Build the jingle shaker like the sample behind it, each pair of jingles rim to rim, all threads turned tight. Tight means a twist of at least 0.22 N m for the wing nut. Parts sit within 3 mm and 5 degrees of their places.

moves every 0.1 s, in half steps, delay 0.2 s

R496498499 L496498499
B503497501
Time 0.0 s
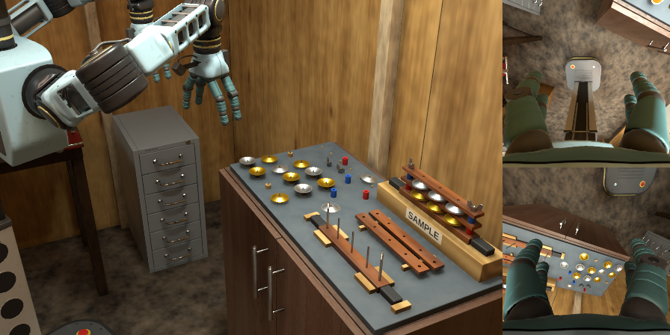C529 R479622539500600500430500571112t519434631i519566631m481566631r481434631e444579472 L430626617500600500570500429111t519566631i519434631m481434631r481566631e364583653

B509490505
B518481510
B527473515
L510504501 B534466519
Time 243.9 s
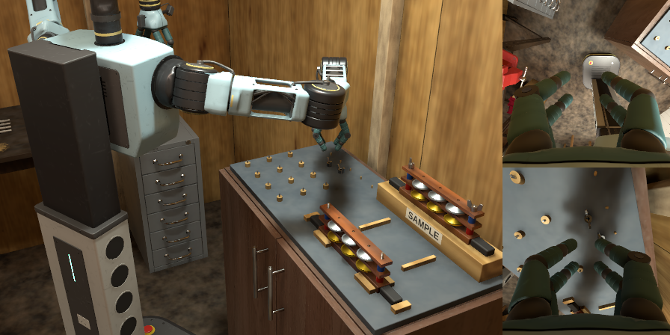C529 R557682611500600499600500507022t518481631i519519631m481519631r481481631e539620538 L430626653500600500582500442040t518528631i519472631m481472631r481528631e353569654

R520540495502464499500
R507526496
R501512498
hold
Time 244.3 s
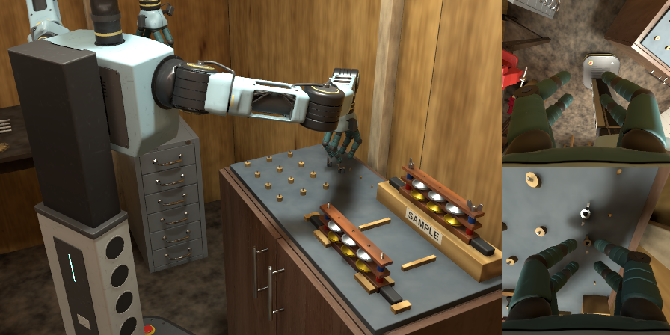C529 R564689610500600500585500552022t518481631i519519631m481519631r481481631e539622538 L430626653500600500582500442040t518528631i519472631m481472631r481528631e353569654

hold
hold
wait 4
R498516501500502500500
R498534501
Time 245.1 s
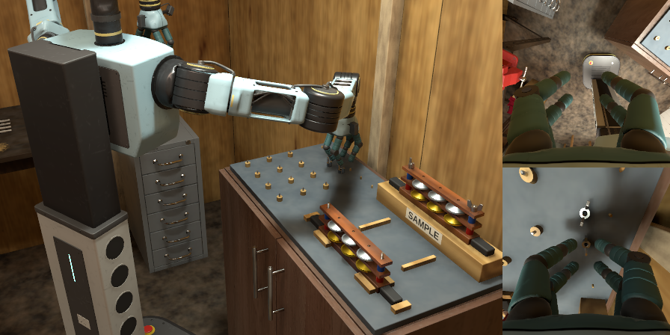C529 R564691610500600500585500553022t518481631i519519631m481519631r481481631e539623538 L430626653500600500582500442040t518528631i519472631m481472631r481528631e353569654

R498546499
R498544499
R496528499
R496512499
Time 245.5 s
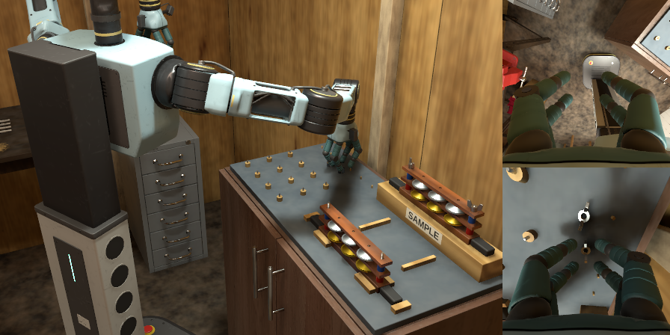C529 R564697610500600500585500552022t518481631i519519631m481519631r481481631e538625540 L430626653500600500582500442040t518528631i519472631m481472631r481528631e353569654

hold
R499498498
hold
Rt500506500i500496500m500495500r500505500
hold
Rt500506500i500495500m500494500r500505500
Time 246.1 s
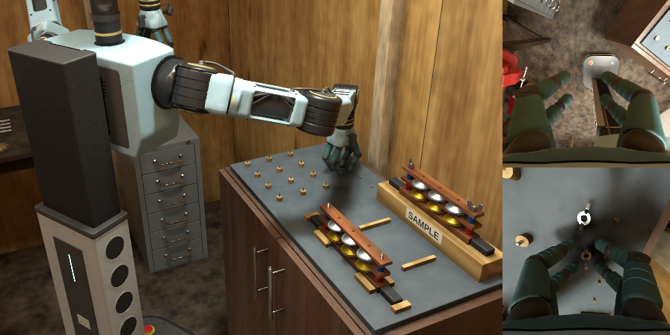C529 R564700610500600500585500552022t518481631i519519631m481519631r481481631e538626540 L430626653500600500582500442040t518528631i519472631m481472631r481528631e353569654

Rt500506500i500495500m500494500r500505500
Rt500506500i500496500m500494500r500505500
Rt500506500i500495500m500494500r500505500
Rt500506500i500495500m500494500r500505500
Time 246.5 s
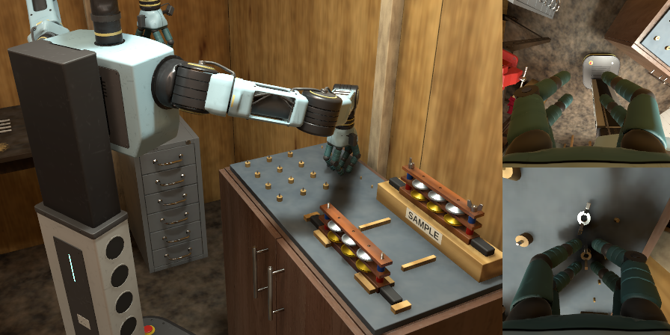C529 R564700610500600500585500552010t518488631i519514631m481513631r481486631e538626540 L430626653500600500582500442040t518528631i519472631m481472631r481528631e353569654

Rm500495500r500505500
Rt500502499i500499499m500498499r500501499
Rt500505497i500493497m500493496r500507497
Rt500508496i500487494m500487493r500513494
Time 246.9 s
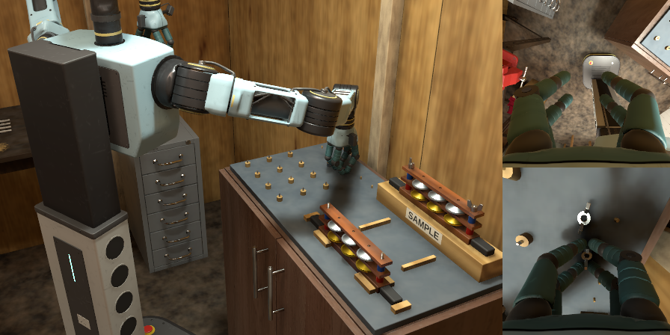C529 R564700610500600500585500552000t518494632i519511631m481508632r481491632e538626540 L430626653500600500582500442040t518528631i519472631m481472631r481528631e353569654

Rt500510495i500483492m500484491r500517492
R498496499m500485492r500516492
R498480499
R499460498
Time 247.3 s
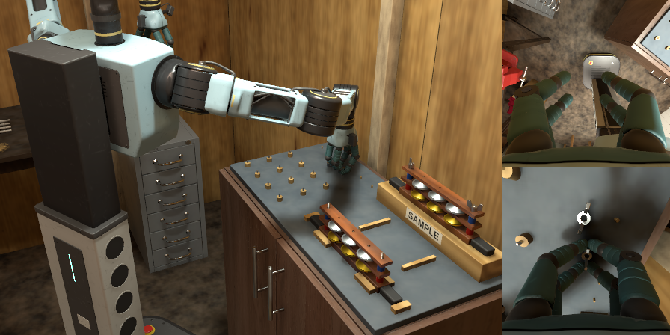C529 R564700610500600500585500552000t518495631i519509631m481506631r481492631e538626540 L430626653500600500582500442040t518528631i519472631m481472631r481528631e353569654

R496428493e508466484
R493402480
R489396447
R482408411
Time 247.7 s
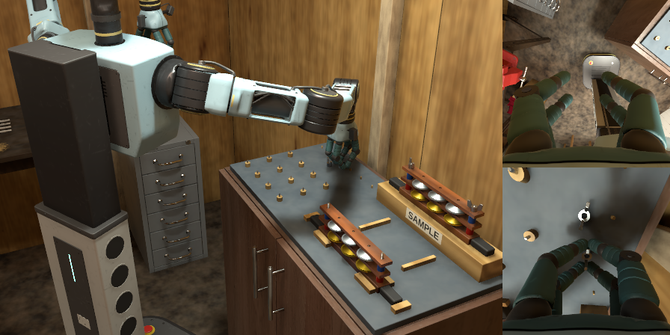C529 R564691610500600500585500553000t519496630i519509631m481506630r481492631e539621537 L430626653500600500582500442040t518528631i519472631m481472631r481528631e353569654

R476436378
R471460358498498501500
R469478349
R469484349498498501500
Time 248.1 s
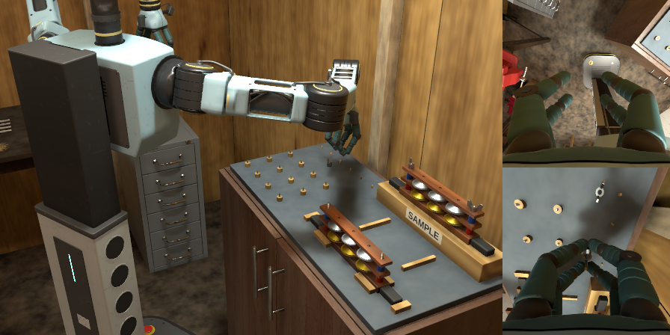C529 R561678597501600501585499552000t519496630i519509631m481506630r481492631e539616523 L430626653500600500582500442040t518528631i519472631m481472631r481528631e353569654

R469486349
R469486349
R468486347498498501500
R468486347e397458396
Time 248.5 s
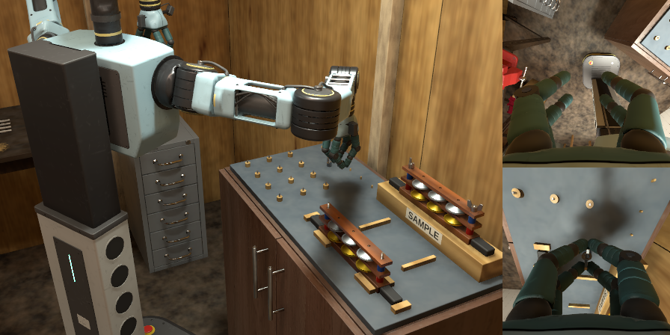C529 R556674571501600501584499554000t519496630i519509631m481506630r481492631e530609499 L430626653500600500582500443040t518528631i519472631m481472631r481528631e353569654

R469486351e386460406
R470490362e389466426
R476502394e417472453
R485512432e449484474
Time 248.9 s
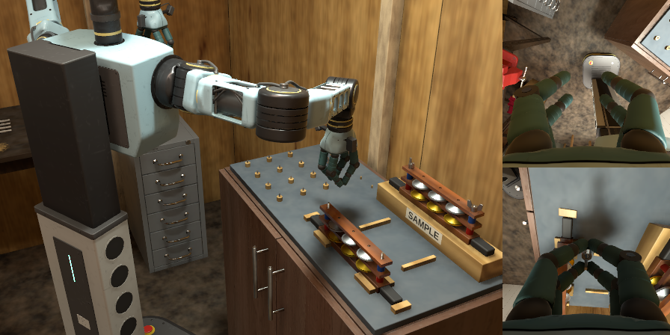C529 R551672544501600500584499554000t519496630i519509631m481506630r481492631e512600479 L430626653500600500582500442040t518528631i519472631m481472631r481528631e353569654

R493514465
hold
R497502495
hold
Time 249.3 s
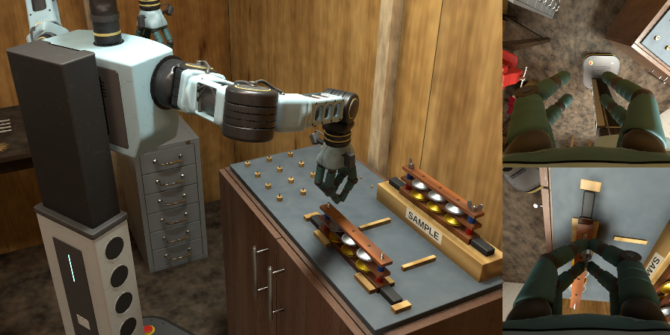C529 R548673529500600500584500554000t519496630i519509631m481506630r481492631e501597473 L430626653500600500582500443040t518528631i519472631m481472631r481528631e353569654

hold
hold
R495500503
R495502505
R492502508
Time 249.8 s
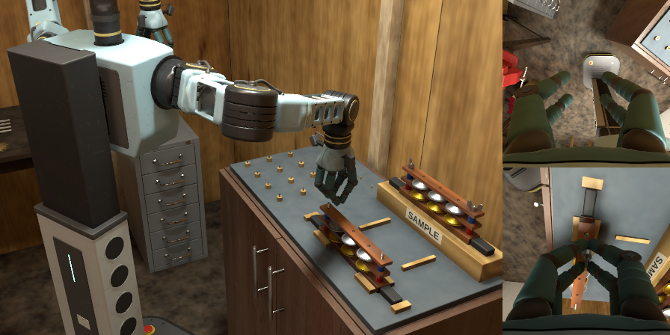C529 R548674529500600500584500554000t519496630i519509631m481506630r481492631e501597473 L430626653500600500582500442040t518528631i519472631m481472631r481528631e353569654

R492502508500498500500
R491502510
R491504510
R489504510
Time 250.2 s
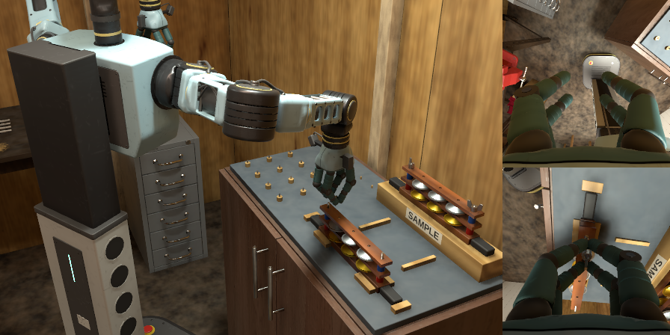C529 R547674530500600500584500555000t519496630i519509631m481506630r481492631e501597473 L430626653500600500582500442040t518528631i519472631m481472631r481528631e353569654

R489504510t500508496m500486493
R489504510
R492504508
R495506505
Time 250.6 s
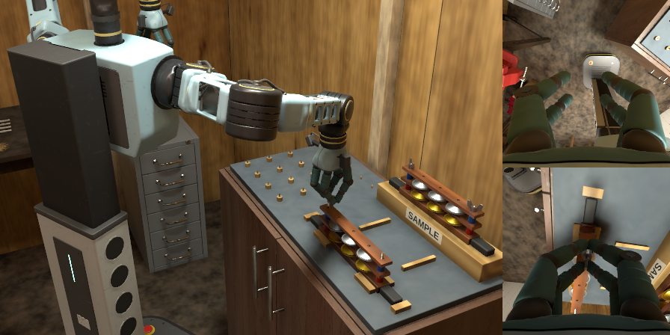C529 R546675532500600499584500555000t519496630i519509631m481506630r481492631e502597474 L430626653500600500582500442040t518528631i519472631m481472631r481528631e353569654

R496508501
R496510499
R498510499
R498510499
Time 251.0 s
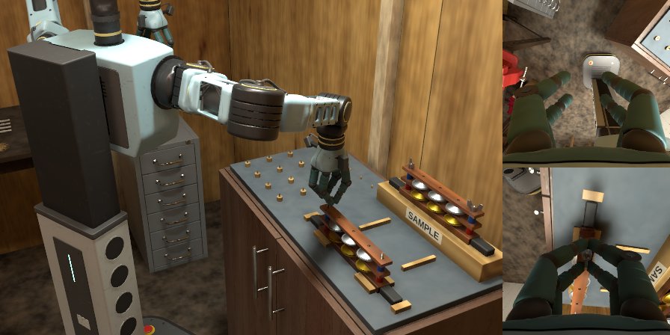C529 R545677533500600500584500555000t519496630i519509631m481506630r481492631e503597474 L430626653500600500582500442040t518528631i519472631m481472631r481528631e353569654

R498512499r500516491
R498510499
R498508499
R496506499
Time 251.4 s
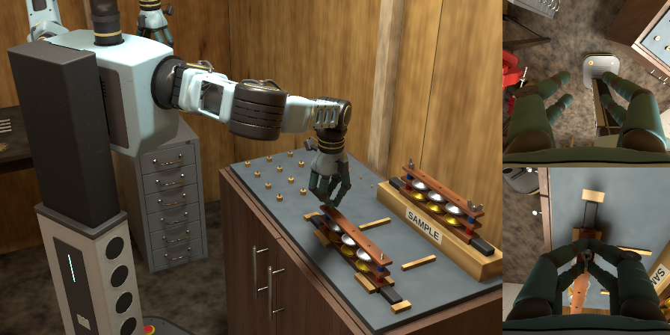C529 R545679533500600500584500555000t519496630i519509631m481506630r481492630e504597475 L430626653500600500582500442040t518528631i519472631m481472631r481528631e353569654

R498498499
hold
R498498499
hold
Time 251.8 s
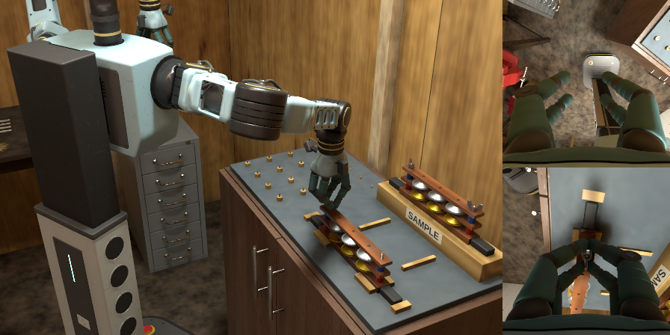C529 R545680533500600500584500555000t519496630i519509630m481506630r481492630e504597475 L430626653500600500582500442040t518528631i519472631m481472631r481528631e353569654

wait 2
R496500499500548500500
R498500499501598498500
R498500499501630498500e500504500
R498500499501640498500i501484492r501516492
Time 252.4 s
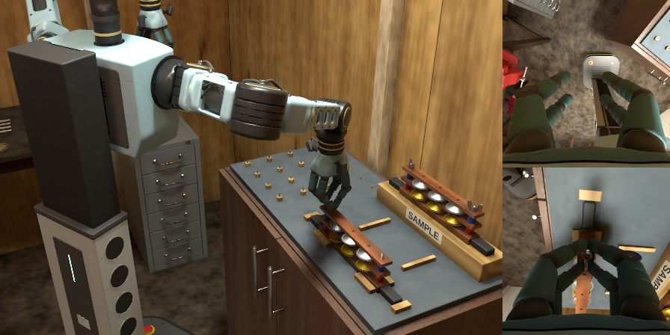C529 R545680533500600500591500541000t519496630i519509630m481506631r481492630e504597475 L430626653500600500582500442040t518528631i519472631m481472631r481528631e353569654

R498500499500642500500
R498500499500642500500e502504501
R498500499500642500500
R498500499501640498500e499506498
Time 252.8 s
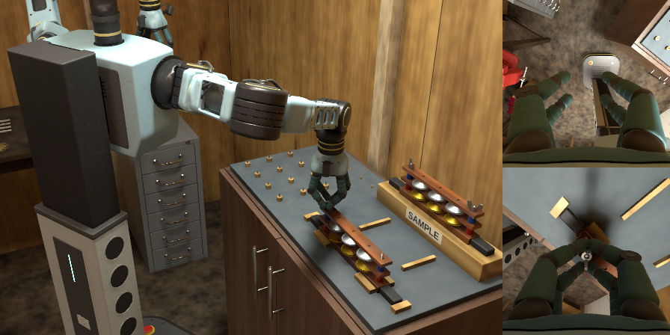C529 R545680533500600500591500459000t519495630i519509630m481506631r481492630e504597475 L430626653500600500582500442040t518528631i519472631m481472631r481528631e353569654

R498500499501640498500
R498500499501642498500
R498500499500642500500e499504498
R498500499500642500500
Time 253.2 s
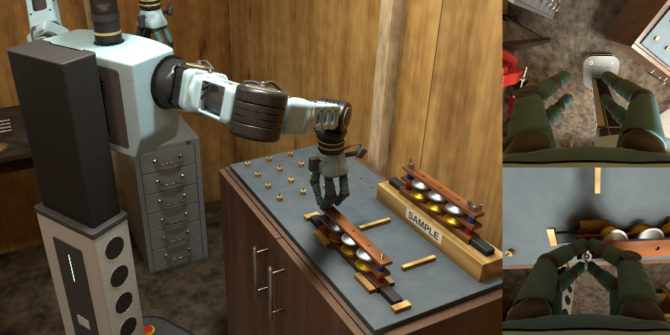C529 R545680534500600500527500404000t519495630i519509630m481506630r481492630e504598475 L430626653500600500582500442040t518528631i519472631m481472631r481528631e353569654

R498500499500642500500
R499500498500642500500e499504498
R499500498501642498500
R499500498501640498500e497506497
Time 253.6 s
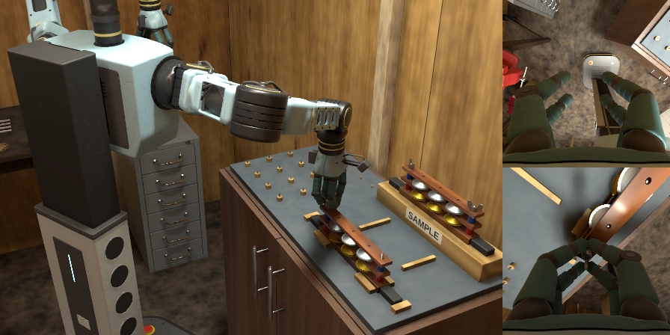C529 R545680533500600500443500418000t519495630i519509630m481506630r481492630e504598475 L430626653500600500582500442040t518528631i519472631m481472631r481528631e353569654

R499500498500640500500
R499500498500642500500e499506498
R498500499500642500500
R496500499500642500500t499508496i501484492m501486493r501516492
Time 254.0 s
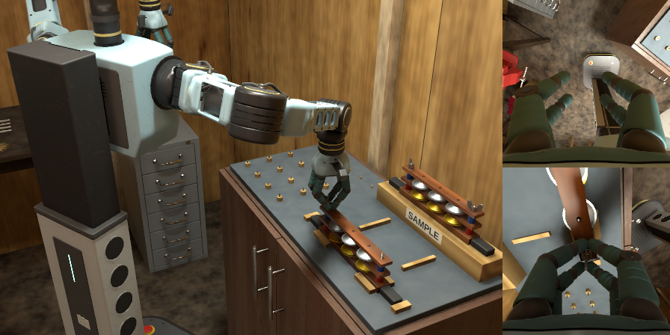C529 R545680533500600500400500501000t519495630i519509630m481506631r481492630e504599475 L430626653500600500582500443040t518528631i519472631m481472631r481528631e353569654

R496500499500642500500e497504495
R496500499500642500500
R496500499501642498500
R496500499501632498500e497504497
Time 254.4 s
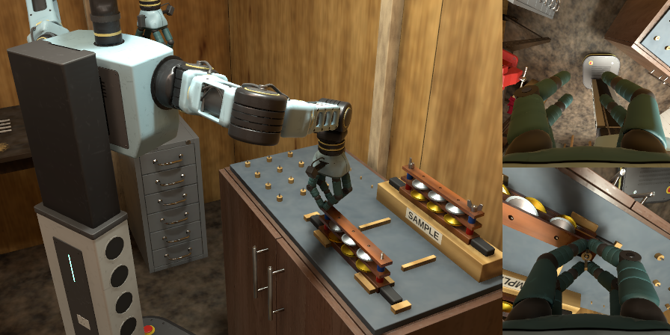C529 R545680533500600500429500570000t518495630i519508630m481506631r481492630e504599474 L430626653500600500582500442040t518528631i519472631m481472631r481528631e353569654

R498500499500592500500
R498500499502546501500
hold
R499500498500504500500
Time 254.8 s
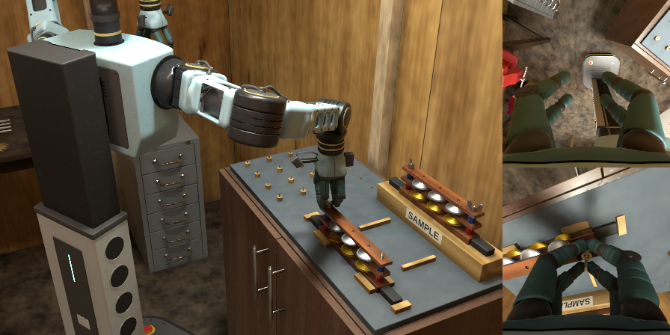C529 R545680533500600500491500600000t518495630i519508630m481506631r481492630e504600474 L430626653500600500582500442040t518528631i519472631m481472631r481528631e353569654

hold
hold
Rt500506497i501488494m501489495r501512494
Rt500502499i500496498m500496498r500504498
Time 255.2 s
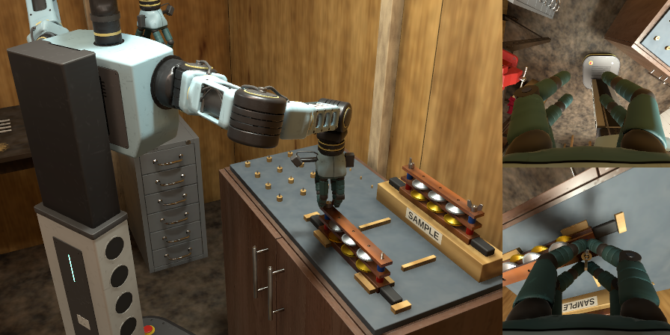C529 R545680533500600500495500600000t518495630i519508630m481506631r481492630e504600474 L430626653500600500582500442040t518528631i519472631m481472631r481528631e353569654

Rt500499500i500501500m500501500r500499500
Rt500497500i500503500m500503500r500497500
Rt500495500i500505500m500505500r500495500
Rt500490500i500508500m500508500r500492500
Rt500493500r500495500
Ri500502500m500504500
R496496499
